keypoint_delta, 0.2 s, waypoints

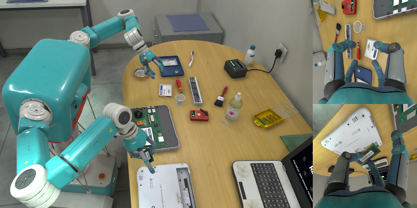R -13 757 521, 42 91 -4, 86 -38 33, 17, tips 0 -13 123, 76 0 122, 0 17 123, -76 0 122. L 28 779 1038, 56 79 -25, -62 21 -75, 58, tips 0 36 123, 35 0 123, 0 -35 123, -35 0 123. Base. Camera 1674, 2 69 72, 100 -3 0

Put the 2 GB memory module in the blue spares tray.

R500500500513493506488504497t500507496i500500500m500488494r500500500 L502497459478515507483518515t500500500i500500500m500500500r499500500 B501499507
